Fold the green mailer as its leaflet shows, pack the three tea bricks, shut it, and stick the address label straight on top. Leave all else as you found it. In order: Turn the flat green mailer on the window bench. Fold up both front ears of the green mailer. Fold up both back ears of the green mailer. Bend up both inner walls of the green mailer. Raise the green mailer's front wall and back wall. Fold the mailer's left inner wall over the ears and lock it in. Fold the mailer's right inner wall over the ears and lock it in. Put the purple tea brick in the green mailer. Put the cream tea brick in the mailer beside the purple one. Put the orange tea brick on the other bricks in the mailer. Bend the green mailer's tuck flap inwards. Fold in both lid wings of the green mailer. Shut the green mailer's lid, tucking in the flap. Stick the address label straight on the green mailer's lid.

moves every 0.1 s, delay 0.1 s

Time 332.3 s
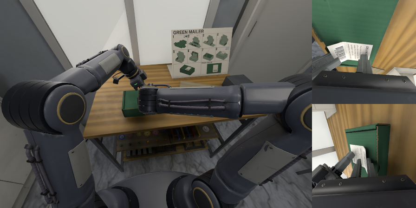C549 R492603346491571570509571430014e568539280 L492606364547588506487500599000e451543283

R511485479498500500500
R519476479494500499540 L500504499
R529474491489500498540 L500496499500500501500
R538477505485500498540 L501488496
R543478513483500498540 L502487483
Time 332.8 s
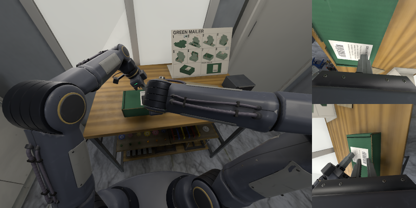C549 R500594338492577564510564424020e574538267 L492606364547588506487500599000e451543284

R542478513483500498540 L503495471
R541479513483500497540 L502508478
R540480513484500497540 L501516491
R524488508490500498533 L500513498
L499503498
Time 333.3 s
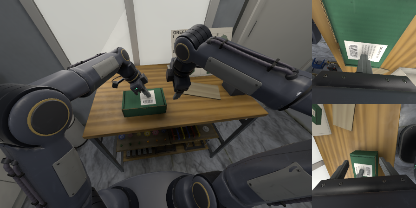C549 R522582345495593536512537408092e576538264 L493606355547588507487500599000e449540276

R500500499 L499495498
L500487495
R500499499 L502487483
L503495472
L503508478
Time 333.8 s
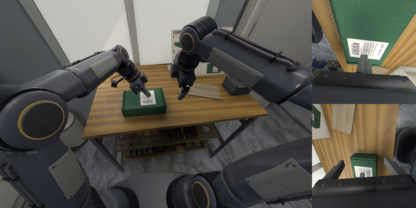C549 R525582345496594533512534407110e576538265 L493603352547588506487500599000e447538273

L501516492e502499497
L500513498
hold
hold
hold
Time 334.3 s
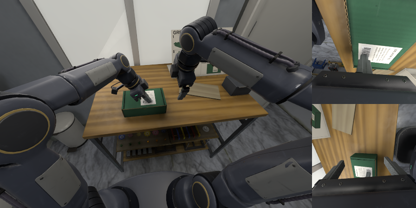C549 R525582345496594534512534407110e576538265 L494607347547588507487499599000e446537269

hold
L493486498502499507500
L485469496505498513540
L474464493508498514540
L462473490508498514540
L456479488507498514540
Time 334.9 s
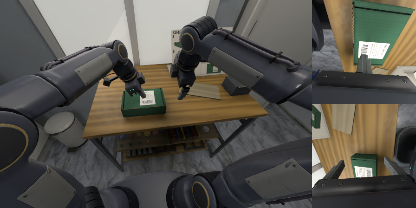C549 R525582345496594534512534407110e575538265 L486595345531594516486488598000e445535262

L453480487507498514540
L454482487507498514540
L454482487507498514540
L454481486507497514540
L457483487506497513540
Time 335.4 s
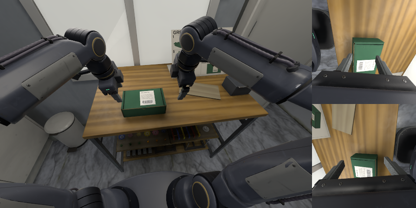C549 R525582345496594534512534407110e576538265 L460585338506595530487471595071e433534249

L473489492504499508532
L491496497
hold
hold
hold
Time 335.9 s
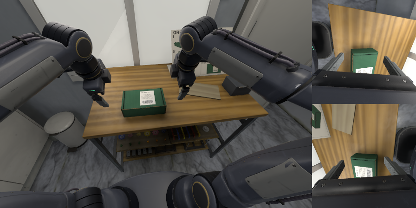C549 R525582345496594534512534407110e576538265 L451581336496594534488465593110e425536243

L500499499
hold
hold
hold
hold
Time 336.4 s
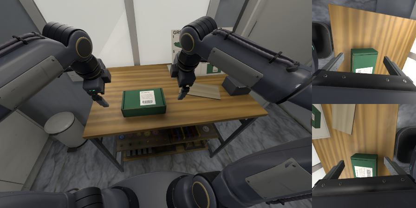C549 R525582345496594534512534407110e576538265 L451581336496594534488466593110e426536243

hold
hold
hold
hold
hold
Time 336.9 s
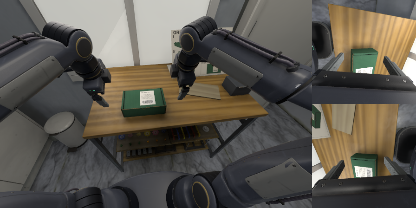C549 R525582345496594534512534407110e576538265 L451581336496594534488466593110e426536243

done
